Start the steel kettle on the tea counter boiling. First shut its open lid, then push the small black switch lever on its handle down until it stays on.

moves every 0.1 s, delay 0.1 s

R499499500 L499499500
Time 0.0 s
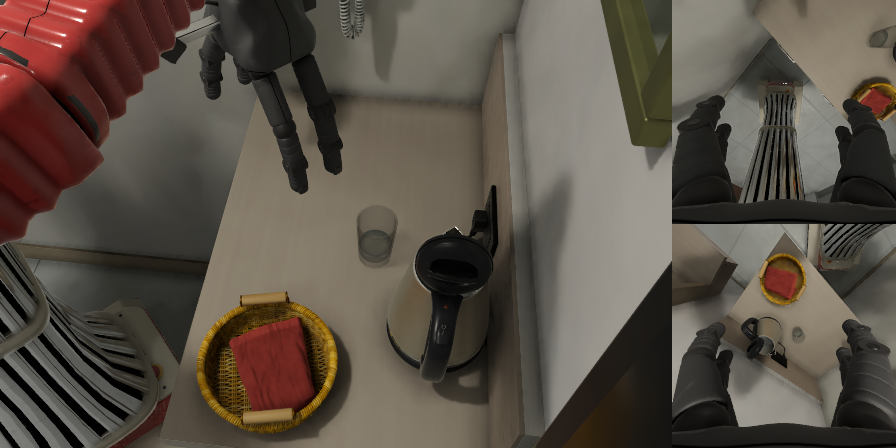C553 R482610356500600500441500581126t518426647i518574647m482574647r482426647e442564286 L436625454500600500559500419126t518574647i518426647m482426647r482574647e369551499

Rt500508503i500496502m500496502r500504502
Rt500537510i500481507m500481507r500519507
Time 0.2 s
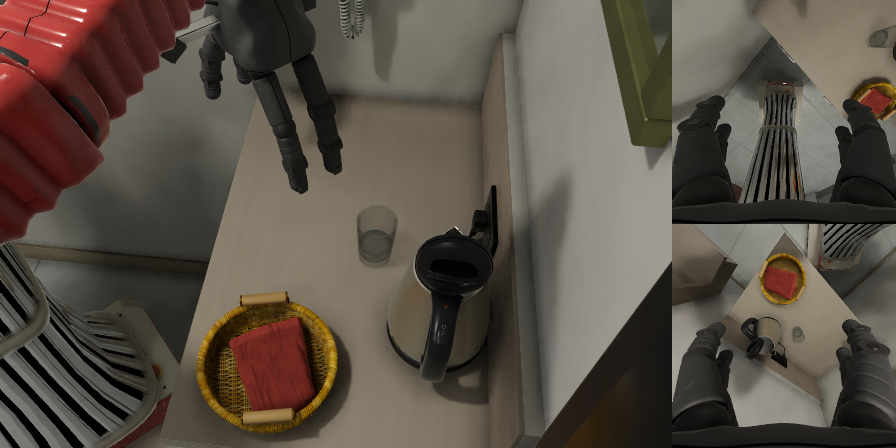C553 R482610356500600500441500581126t518427647i518573647m482573647r482427647e442564286 L436625454500600500559500419126t518574647i518426647m482426647r482574647e369551499

Rt500569507i500458510m500458510r500542510
Rt500592490i500446508m500446508r500554508
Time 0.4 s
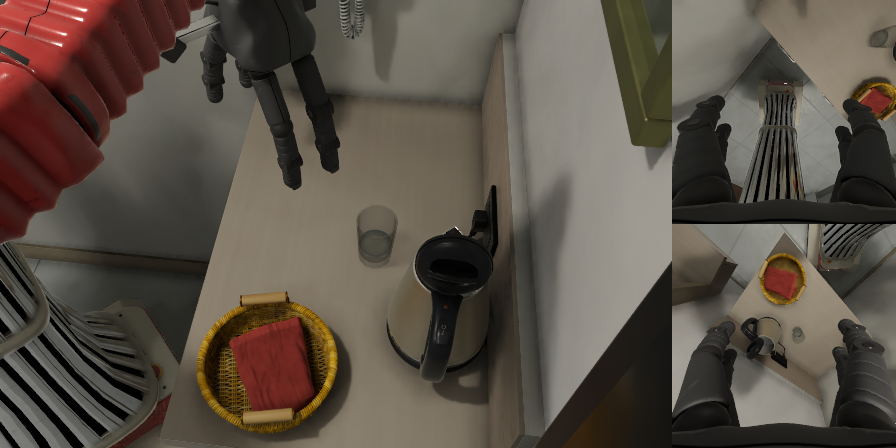C553 R482610356500600500441500581103t518446654i518565651m482565651r482435651e442564286 L436625454500600500559500419126t518574647i518426647m482426647r482574647e369551499

Rt500581476i500450502m500450502r500550502
Rt500548478i500468499m500468499r500532499
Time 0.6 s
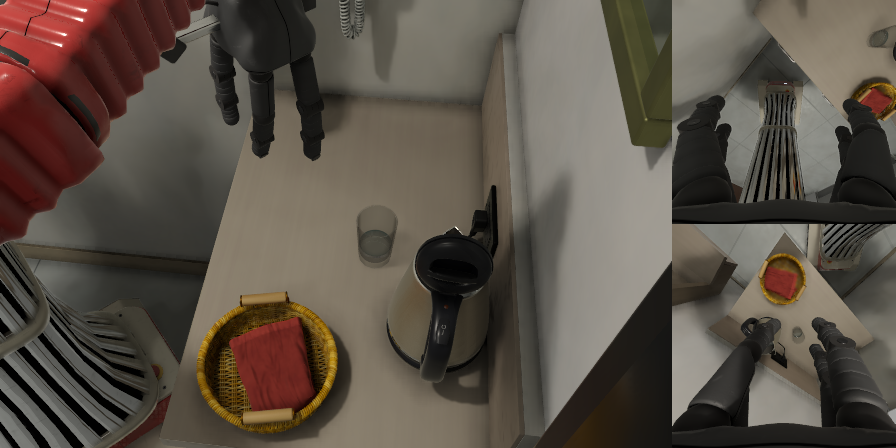C553 R482610356500600500441500581000t518517647i518527657m482525657r482475657e442564286 L436625454500600500559500419126t518574647i518426647m482426647r482574647e369551499

Ri500491499m500491499r500509499
Rt499516488i500489500m500497499r500503499
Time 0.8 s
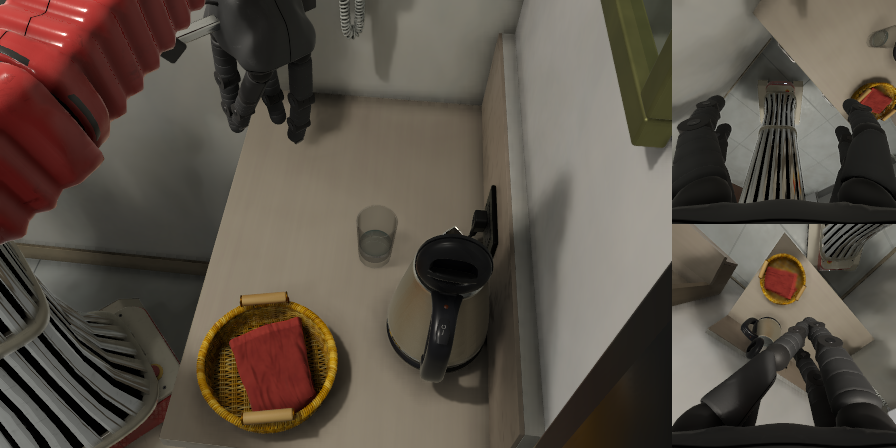C553 R482610356500600500441500581000t518521644i518530658m482513656r482487656e442564286 L436625454500600500559500419126t518574647i518426647m482426647r482574647e369551499

Rt495505495i500478490m500494492r500506492
Rt489489501i500475473m500493474r500507474
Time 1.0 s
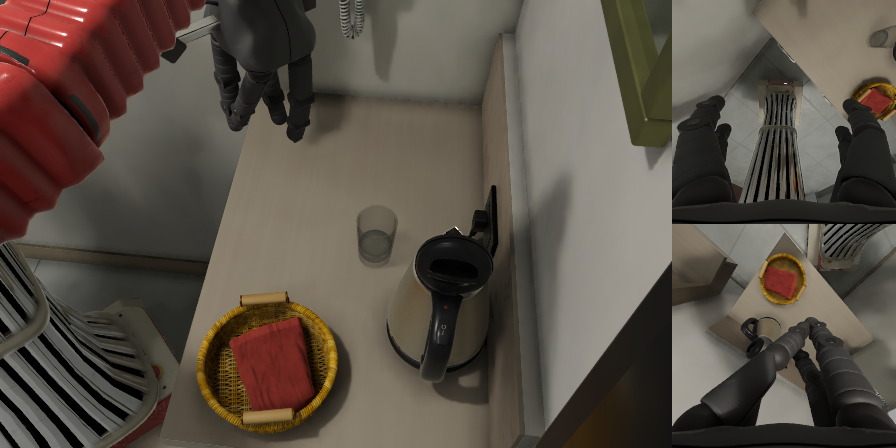C553 R482610356500600500441500581000t517522644i518532658m482511654r482489654e442564286 L436625454500600500559500419126t518574647i518426647m482426647r482574647e369551499

Rt484478503i500477456m500497459r500503459
Rt488480502i500486459m500503461r500497461
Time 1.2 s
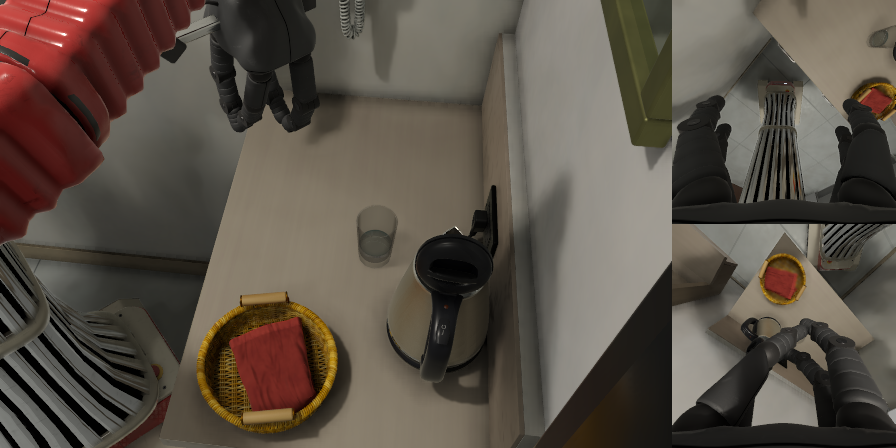C553 R482610356500600500441500581000t511517644i518523649m482506643r482494643e442564286 L436625454500600500559500419126t518574647i518426647m482426647r482574647e369551499

Rt495489500m500504476r500496476
Rt496494499i500504488m500502488r500498488
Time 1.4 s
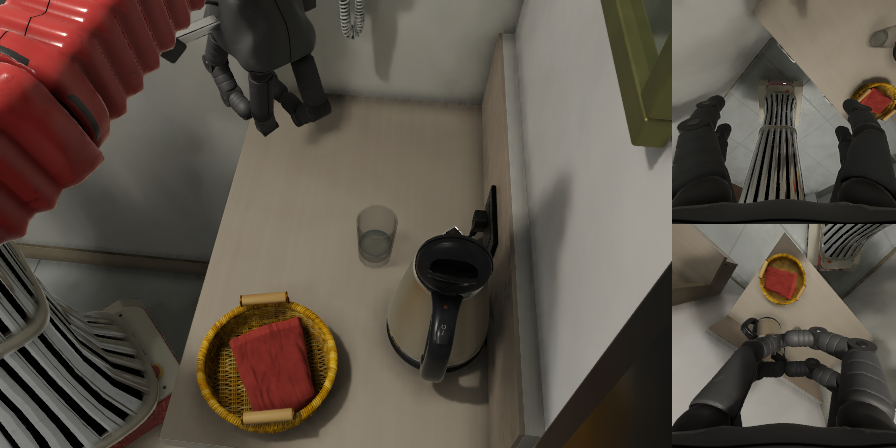C553 R482610356500600500441500581000t503501646i518510615m482508613r482492613e442564286 L436625454500600500559500419126t518574647i518426647m482426647r482574647e369551499

Rm500503496r500497495
Rt498498500i500501496m500502497r500498497
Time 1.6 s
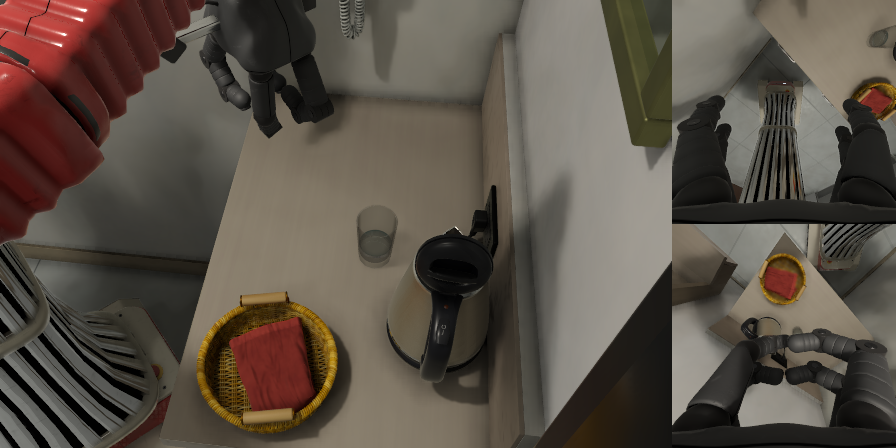C553 R482610356500600500441500581000t500499646i518512611m482509609r482491609e442564286 L436625454500600500559500419126t518574647i518426647m482426647r482574647e369551499

R505503498500499498500t500499501i500500498
R514511495500499496500t500500501
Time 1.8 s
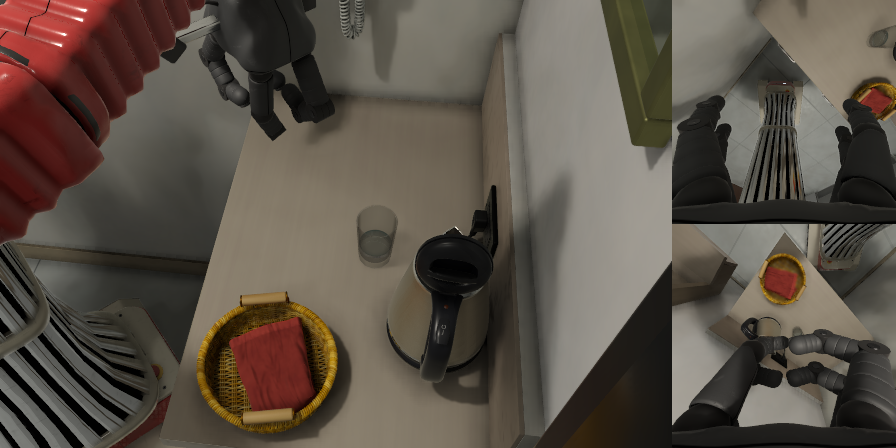C553 R483610356501600500440501580000t500499646i518512609m482511608r482489608e442565286 L436625454500600500559500419126t518574647i518426647m482426647r482574647e369551499

R524521493500498493500t501500500
R530527492500497490500t500502500i500499499 L500498499
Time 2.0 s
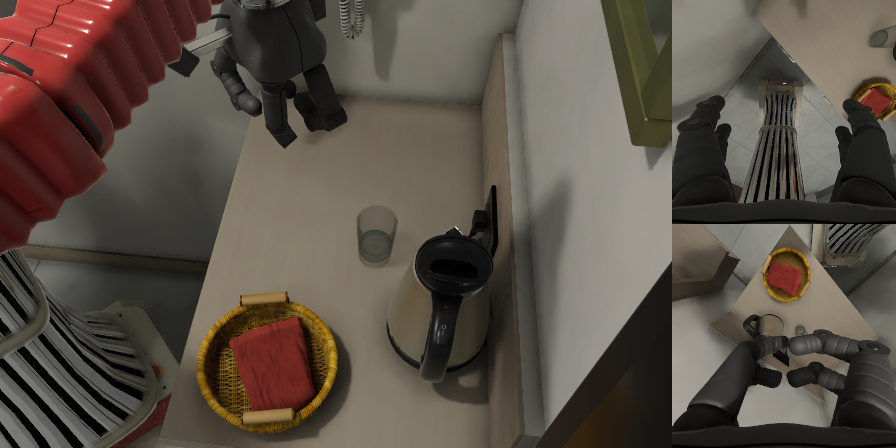C553 R488615355505600500440503580000t500499647i518512609m482511608r482489608e442566286 L436625454500600500559500419126t518574647i518426647m482426647r482574647e369551499

R533529492500497489500t500501500e500515497
R535530491500497488500
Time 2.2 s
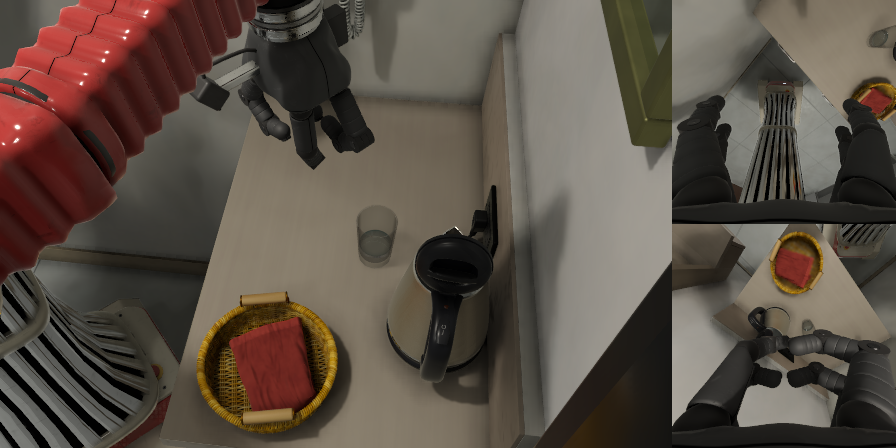C553 R495621353513599500438508578000t500500646i518512608m482511608r482489608e442569285 L436625454500600500559500419126t518574647i518426647m482426647r482574647e369551499

R535532490500497488500
R534530491500497488500
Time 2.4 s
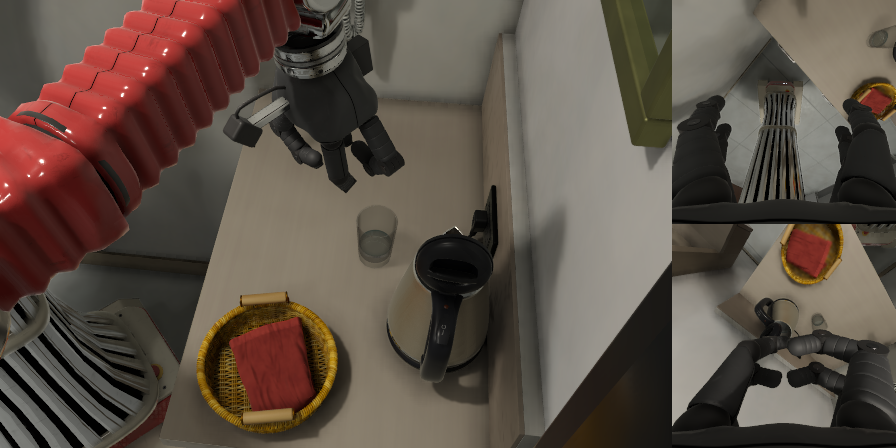C553 R503628351521598500437513577000t500500646i518511608m482511608r482489608e442571285 L436625454500600500559500419126t518574647i518426647m482426647r482574647e369551499

R533532492500497488500
R532532493500496488500
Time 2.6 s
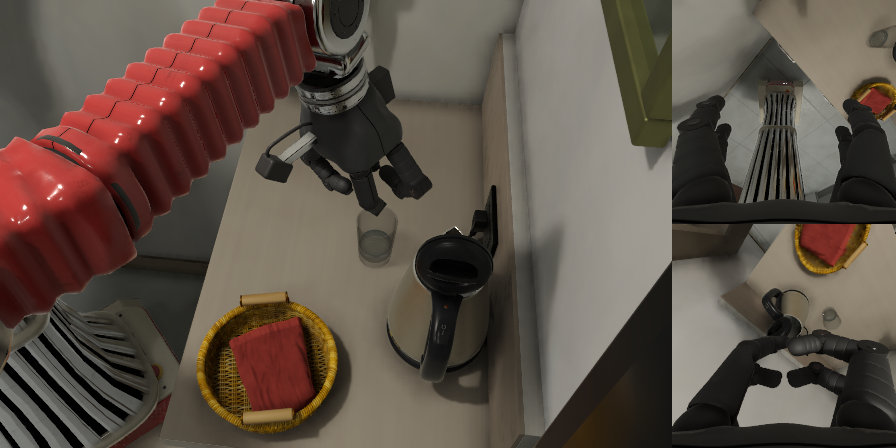C553 R510634349528596500437519575000t500500646i518511608m482511608r482489608e442572285 L436625454500600500559500419126t518574647i518426647m482426647r482574647e369551499

R532533494500496488500
R532534494500497488500e506508505
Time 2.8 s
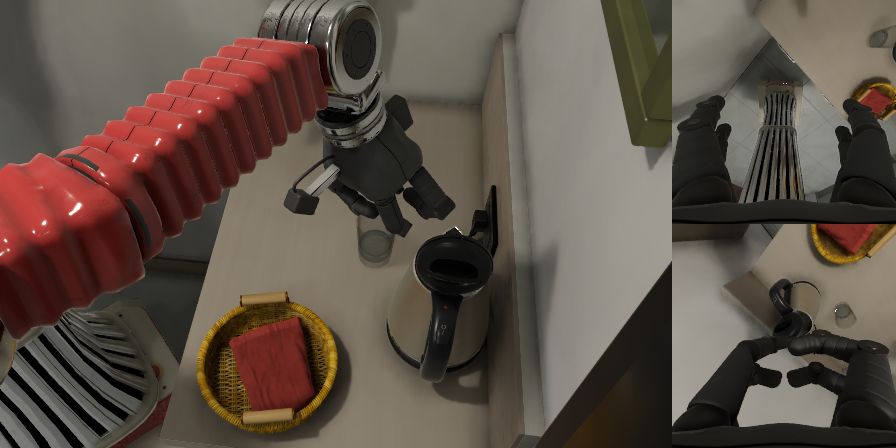C553 R517642348536593501437524573000t500500646i518511608m482511608r482489608e443573286 L436625454500600500559500419126t518574647i518426647m482426647r482574647e369551499

R530536495500497489500e507509506
R527539496500497489500
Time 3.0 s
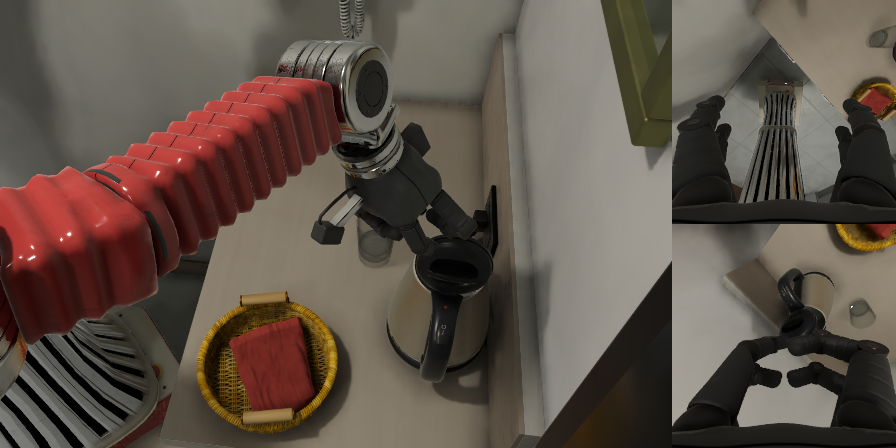C553 R524649347543590501437529572000t500500646i518511608m482511608r482489608e444575287 L436625454500600500559500419126t518574647i518426647m482426647r482574647e369551499

R522536499500497489500
R514532502501497490500
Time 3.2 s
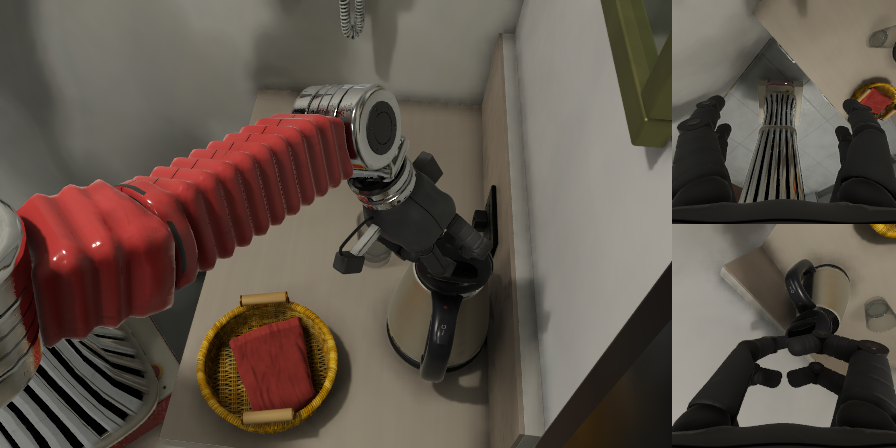C553 R529657346550587502438534571000t500500646i518511608m482511608r482489608e446577290 L436625454500600500559500419126t518574647i518426647m482426647r482574647e369551499

R506521503501498494500e504509505 Le500499500
R501509501
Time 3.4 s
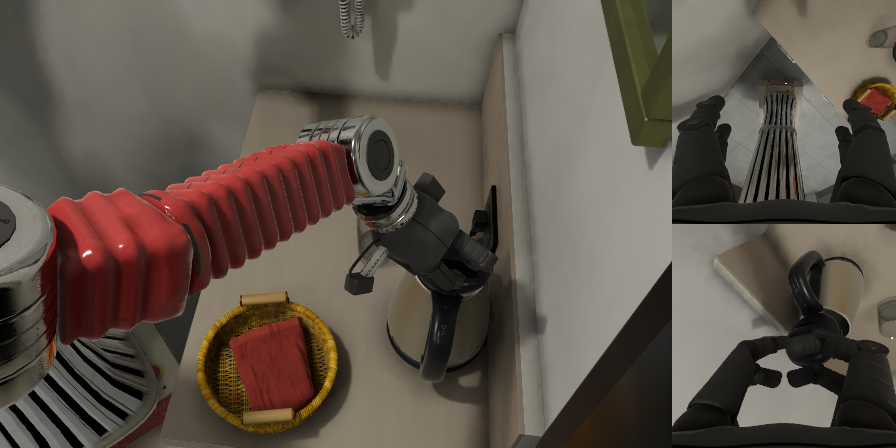C553 R531662347554584503438537570000t500500646i518511608m482511608r482489608e447578291 L436625454500600500559500419126t518574647i518426647m482426647r482574647e369551499

R500501500500500499500
hold
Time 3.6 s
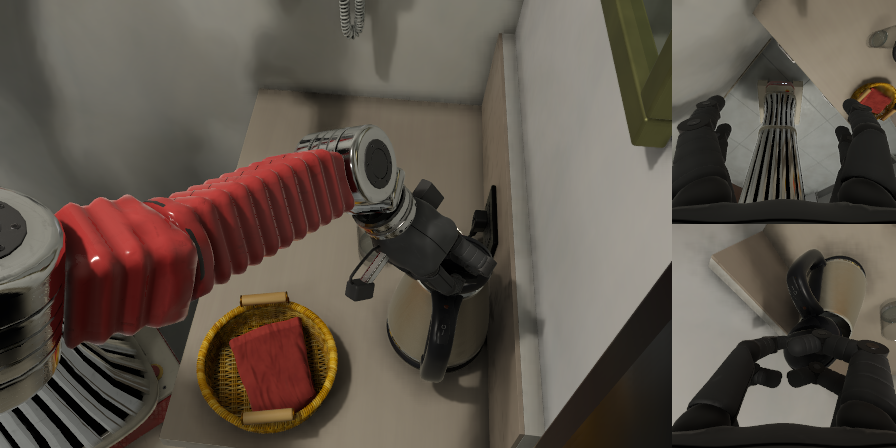C553 R531663347554584503439537570000t500500646i518511608m482511608r482489608e447579291 L436625454500600500559500419126t518574647i518426647m482426647r482574647e369551498

hold
R499498500
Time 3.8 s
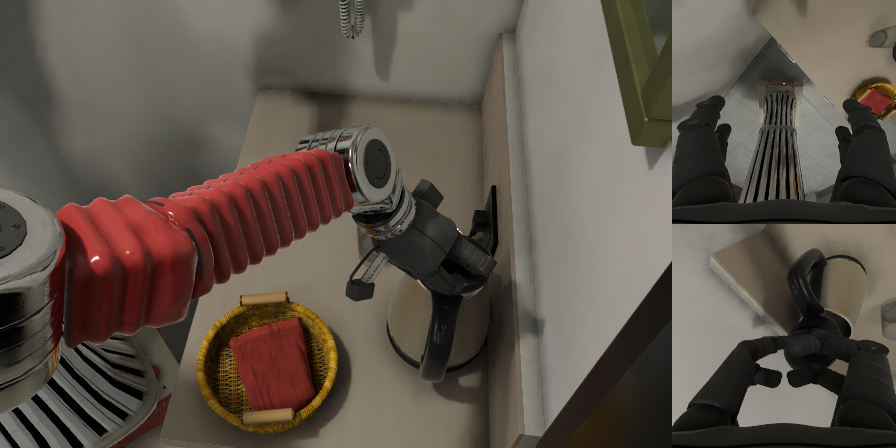C553 R531663347554584503439537570000t500500646i518511608m482511608r482489608e447579291 L436625454500600500559500419126t518574647i518426647m482426647r482574647e369551498

L499499499
R499498499
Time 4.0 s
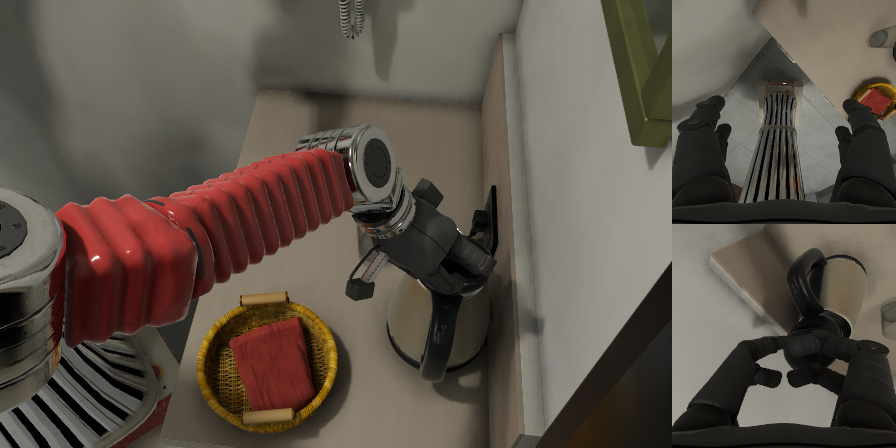C553 R531663347554584503439537570000t500500646i518511608m482511608r482489608e447579291 L436625454500600500559500419126t518574647i518426647m482426647r482574647e369551498

R498497499
R498497499
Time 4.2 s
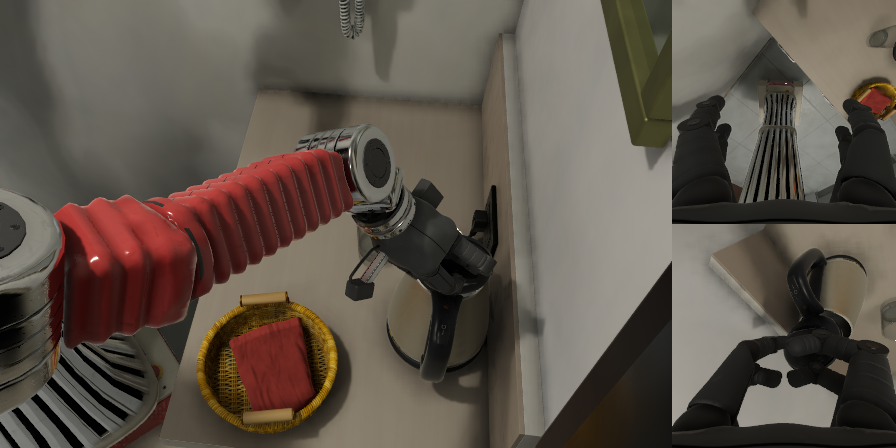C553 R531663347554584503439537570000t500500646i518511608m482511608r482489608e447579291 L436625454500600500559500419126t518574647i518426647m482426647r482574647e369551498

hold
hold
